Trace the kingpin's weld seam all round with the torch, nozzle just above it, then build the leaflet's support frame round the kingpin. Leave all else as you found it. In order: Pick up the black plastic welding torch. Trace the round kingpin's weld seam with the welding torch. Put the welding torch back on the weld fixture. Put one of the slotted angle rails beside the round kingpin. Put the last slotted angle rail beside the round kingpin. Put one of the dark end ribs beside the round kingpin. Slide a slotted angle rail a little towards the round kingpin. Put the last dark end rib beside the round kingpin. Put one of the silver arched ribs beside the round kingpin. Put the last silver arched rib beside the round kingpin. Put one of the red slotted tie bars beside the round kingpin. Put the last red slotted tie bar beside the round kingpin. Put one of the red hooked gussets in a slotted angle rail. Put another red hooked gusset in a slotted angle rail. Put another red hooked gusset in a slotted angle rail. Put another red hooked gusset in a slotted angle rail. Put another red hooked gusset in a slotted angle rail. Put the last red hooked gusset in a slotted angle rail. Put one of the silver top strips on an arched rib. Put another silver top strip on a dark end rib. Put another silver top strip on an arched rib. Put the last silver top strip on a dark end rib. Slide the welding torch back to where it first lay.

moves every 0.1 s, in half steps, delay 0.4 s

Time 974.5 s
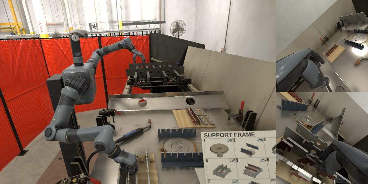C520 R482658392500600498600500498000t516537623i524554624m506554624r487540559e380622430 L501559594500600500402500522045t517484623i526422625m506423625r485422621e400537639

hold
hold
R503498500
R502484499
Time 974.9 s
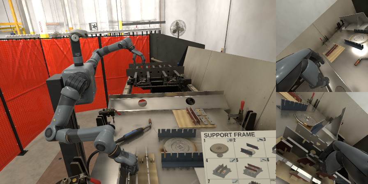C520 R483658391500600498600500498000t516537623i524553624m506554624r487541557e380622430 L501559594500600500402500522045t517484623i526422625m506423625r485422621e400537639

R502466499e505498496
R500440500
R498416501m500486492r500501500
R497408500
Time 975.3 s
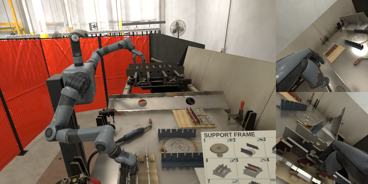C520 R483658391500600498600500497000t516537623i524554624m506554624r487542557e380622430 L501559594500600500402500522045t517484623i526422625m506423625r485422621e400537639

R500414503
R517428523
R536444546499500498500
R555468569500502497500
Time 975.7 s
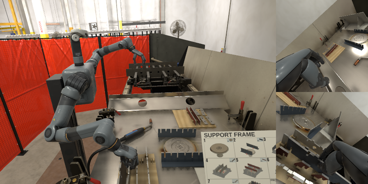C520 R483645391500600498600500498000t516537622i524554625m506554624r486543557e381621427 L501559594500600500402500522045t517484623i526422625m506423625r485422621e400537639

R567486585500502497500
R568494590500500497500
R567494592499500496500
R566494591500500494500
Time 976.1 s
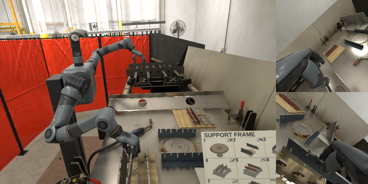C520 R488633398501600497600499497000t516537622i524554625m506554624r486543557e385619422 L501559594500600500402500522045t517484623i526422625m506423625r485422621e400537639

R566496588
R566496588502500496500
R565494589
R566494591500500494500
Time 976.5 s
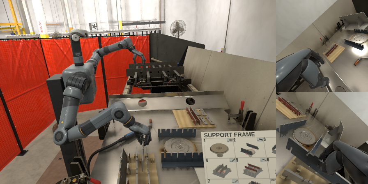C520 R503633417503600498600497497000t517537622i524554625m506554624r486543557e396623422 L501559594500600500402500522045t517484623i526422625m506423625r485422621e400537639

R565496589
R556500579502502496500
R544506565502502496500
R528516542500500497500
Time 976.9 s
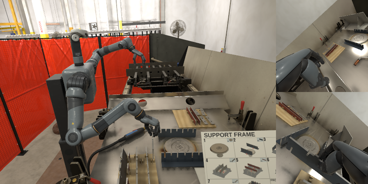C520 R517634436505600499600495496000t517537622i524554625m506554624r486543557e410626425 L501559594500600500402500522045t517484623i526422625m506423625r485422621e400537639

R511522519
R501516504
hold
hold
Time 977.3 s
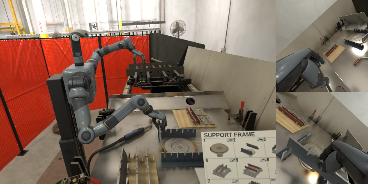C520 R529636451507600500600493495000t517537622i524554625m506554624r486543557e423628431 L501559594500600500402500522045t517484623i526422625m506423625r485422621e399537639

hold
hold
hold
R497492503
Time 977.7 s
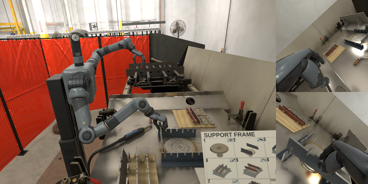C520 R530640452507600500600493495000t517537622i524554625m506554624r486543557e423628432 L501559594500600500402500522045t517484623i526422625m506423625r485422621e400537639

hold
hold
Rt504525490i499485493m500486492
hold
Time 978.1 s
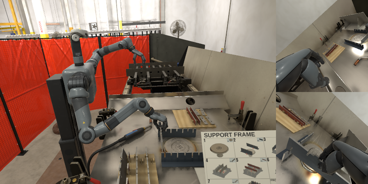C520 R530640452507600500600493495000t517537622i524554625m506554624r486543557e423628432 L501559594500600500402500522045t517484623i526422625m506423625r485422621e400537639

hold
R506498508500496500500
R513504512500494503500
R512510511500496503500
R508512506501498502500
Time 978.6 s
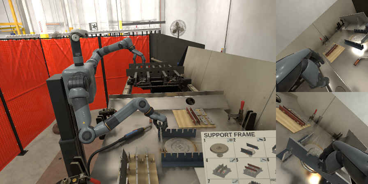C520 R530640452507600500600493495000t517537623i524554625m506554624r486543557e423628432 L501559594500600500402500522045t517484623i526422625m506423625r485422621e400537639

R503512503
R498510501
R496510501
R497508500
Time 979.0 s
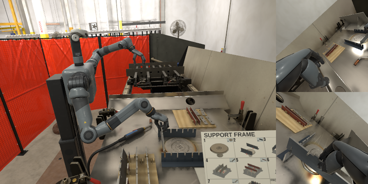C520 R532642454506600500600494498000t517537623i524554624m506553624r486543557e426628433 L501559594500600500402500522045t517484623i526422625m506423625r485422621e400537639

R498504501
hold
hold
hold
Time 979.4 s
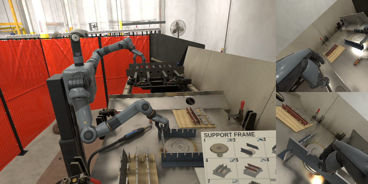C520 R533646455505600500600495498000t517537623i524554625m506553624r486543557e425629433 L501559594500600500402500522045t517484623i526422625m506423625r485422621e400537639

hold
hold
R497494503500498500500
R500496506500496500500
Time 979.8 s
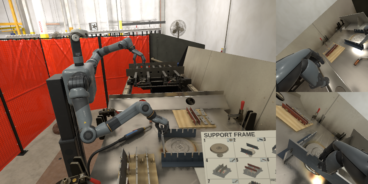C520 R533647455506600500600494498000t517537623i524554624m506553624r486543557e425629433 L501559594500600500402500522045t517484623i526422625m506423625r485422621e400537639

R501496504
R501494502501498502500
R502492499503500500500
R500492497504500499500
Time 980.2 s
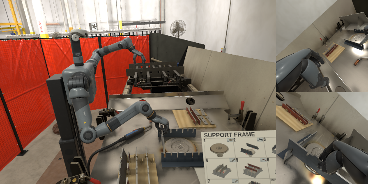C520 R533647455506600500600494499000t517537623i524554624m506553624r486543557e424629433 L501559594500600500402500522045t517484623i526422625m506423625r485422621e400537639

R496492495507500499500
R495490494508500501500
R496490495506500500500
hold
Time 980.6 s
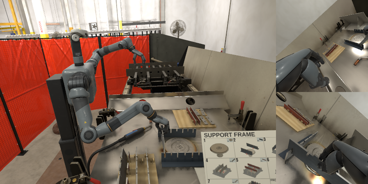C520 R533647455505600501600495500000t517537623i524554624m506553624r486543557e425629433 L501559594500600500402500522045t517484623i526422625m506423625r485422621e400537639

hold
Rt503526488
hold
R497500503494500500500
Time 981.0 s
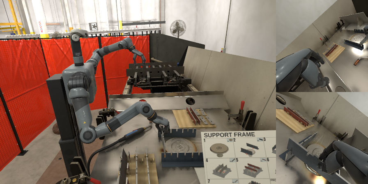C520 R533647454505600506600495500000t517537623i524554624m506553624r486543557e425629433 L501559594500600500402500522045t517484623i526422625m506423625r485422621e400537639

R498508504490502501500
R498510504488502502500
R498508504490500501500
R498506504493500501500
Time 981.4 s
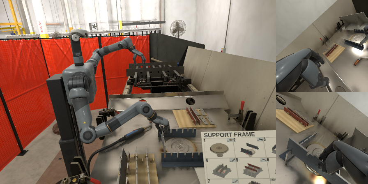C520 R533647454505600506600495500000t517537623i524554624m506553624r486543557e424629433 L501559594500600500402500522045t517484623i526422625m506423625r485422621e400537639

R498504504
R498500507
R498498510
R498500510497500500500
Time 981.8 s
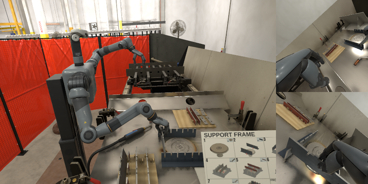C520 R533650455504600499600496500000t517537623i524554624m506553624r486543557e425629433 L501559594500600500402500522045t517484623i526422625m506423625r485422621e400537639

R498502507494500500500
R498500501
R499496496
R498496491
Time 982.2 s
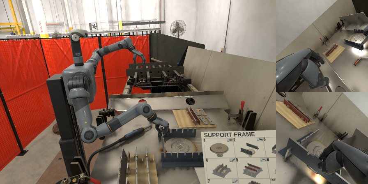C520 R533652456504600497600496500000t516537623i524554624m506553624r486543557e425629434 L501559594500600500402500522045t517484623i526422625m506423625r485422621e400537639

R497494490
R497494487
R498494488
hold
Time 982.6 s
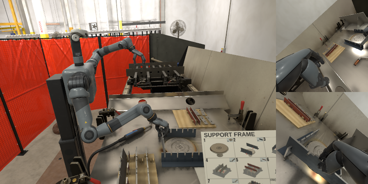C520 R533653456504600495600496500000t516537623i524553624m506553624r486543557e425629434 L501559594500600500402500522045t517484623i526422625m506423625r485422621e400537639

R497494500498500501500
hold
hold
hold
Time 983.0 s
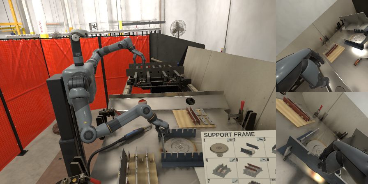C520 R533653454504600495600496500000t516537623i524553624m506553624r486543557e424629433 L501559594500600500402500522045t517484623i526422625m506423625r485422621e399537639

R495488504494500500500
R496486508492502499500
R496488511489502499500
R496494511487500500500
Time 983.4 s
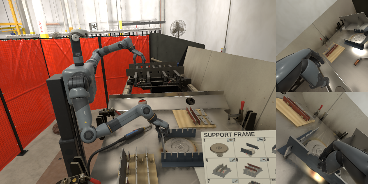C520 R533653454503600495600497500000t516537623i524554624m506553624r486543557e425629433 L501559594500600500402500522045t517484623i526422625m506423625r485422621e399537639

R496498508490500501500
R498500504493500501500
R497498500
R497496497t504526488i499487494m500486491
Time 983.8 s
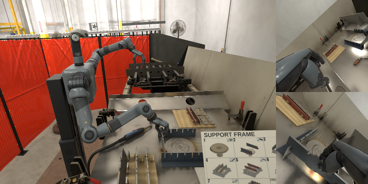C520 R533652454504599490600496499000t516537623i524553624m506553624r486543557e425629434 L501559594500600500402500522045t517484623i526422625m506423625r485422621e400537639

R497496497
hold
hold
hold
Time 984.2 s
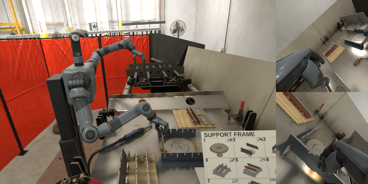C520 R533653455503599484600497499000t516537623i524553624m506553624r486543557e426629434 L501559594500600500402500522045t517484623i526422625m506423625r485422621e400537639

hold
R497494500
R499494498
hold
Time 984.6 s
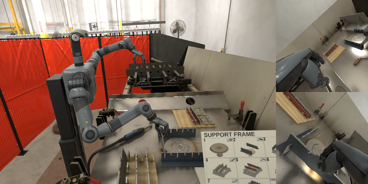C520 R533653454503599485600497500000t516537623i524553624m506553624r486543557e426629434 L501559594500600500402500522045t517484623i526422625m506423625r485422621e399537639

R497494500
hold
hold
hold
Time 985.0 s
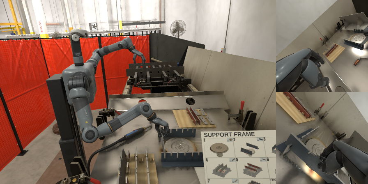C520 R533653454503599485600497500000t516537623i524553624m506553624r486543557e426629434 L501559594500600500402500522045t517484623i526422625m506423625r485422621e399537639

hold
hold
hold
hold
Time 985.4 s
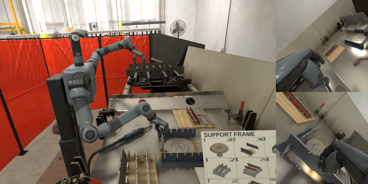C520 R533653454503599485600497500000t516537623i524553624m506553624r486543557e426629434 L501559594500600500402500522045t517484623i526422625m506423625r485422621e399537639

hold
hold
R497496500
R497500500
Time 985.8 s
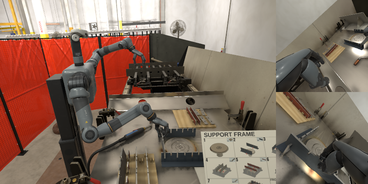C520 R533653454503599485600497500000t516537623i524553624m506553624r486543557e426629434 L501559594500600500402500522045t517484623i526422625m506423625r485422621e400537639

R499500498
R497502497
R499502496
R499502493
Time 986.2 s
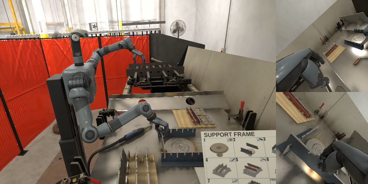C520 R533653454503599485600497500000t516537623i524553624m506553624r486543557e426629433 L501559594500600500402500522045t517484623i526422625m506423625r485422621e400537639

R499502493
R498502491
R499504493
R499506493
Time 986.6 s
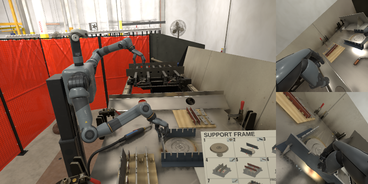C520 R533654454504599485600496500000t516537623i524553624m506553624r486543557e426629433 L501559594500600500402500522045t517484623i526422625m506423625r485422621e399537639

R499508496t505527488i499488495m500487492
R499510496
R499512496
hold
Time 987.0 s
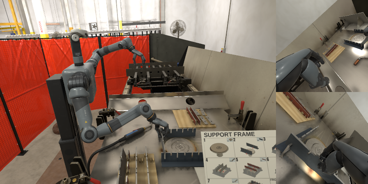C520 R533654453504599485600496500000t516536623i524553624m506553624r486543557e425628433 L501559595500600500402500522045t517484623i526422625m506423625r485422621e399537639

hold
hold
hold
hold
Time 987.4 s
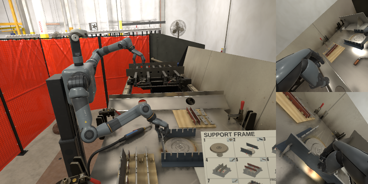C520 R533654453504599484600496500000t517537623i524553624m506553624r486543557e425628433 L500559595500600500402500522045t517484623i526422625m506423625r485422621e399537639

hold
hold
hold
hold
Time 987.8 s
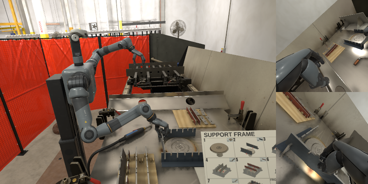C520 R533654453504599484600496500000t517537623i524553624m506553624r486543557e425628433 L500559595500600500402500522045t517484623i526422625m506423625r485422621e399537639

hold
hold
hold
hold
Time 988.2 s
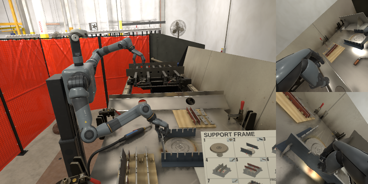C520 R533654453504599484600496500000t517537623i524553624m506553624r486543557e425628433 L500559595500600500402500522045t517484623i526422625m506423625r485422621e400537639

hold
hold
hold
hold
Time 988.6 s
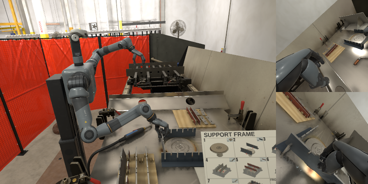C520 R533654453504599484600496500000t517537623i524553624m506553624r486543557e425628433 L501559594500600500402500522045t517484623i526422625m506423625r485422621e400537639

hold
hold
hold
hold
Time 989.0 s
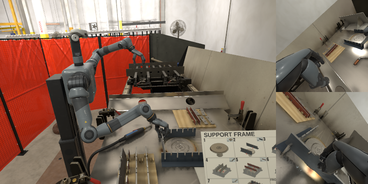C520 R533654453504599484600496500000t517537623i524553624m506553624r486543557e425628433 L501559594500600500402500522045t517484623i526422625m506423625r485422621e400537639

hold
hold
hold
hold
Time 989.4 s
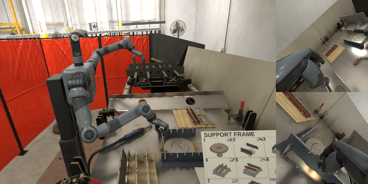C520 R533654453504599484600496500000t517537623i524553624m506553624r486543557e425628433 L500559594500600500402500522045t517484623i526422625m506423625r485422621e400537639

hold
hold
hold
hold
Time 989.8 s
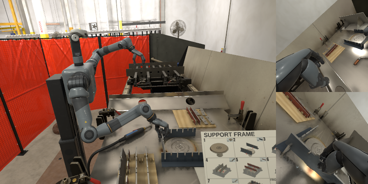C520 R533654453504599484600496500000t517537623i524553624m506553624r486543557e425628433 L501559594500600500402500522045t517484623i526422625m506423625r485422621e400537639

hold
hold
hold
hold
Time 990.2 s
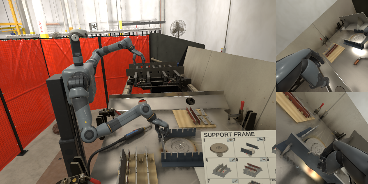C520 R533654453504599484600496500000t517537623i524553624m506553624r486543557e425628433 L501559594500600500402500522045t517484623i526422625m506423625r485422621e400537639

hold
hold
hold
hold
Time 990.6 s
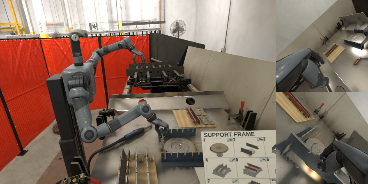C520 R533654453504599484600496500000t517537623i524553624m506553624r486543557e425628433 L501559594500600500402500522045t517484623i526422625m506423625r485422621e400537639

hold
hold
hold
hold
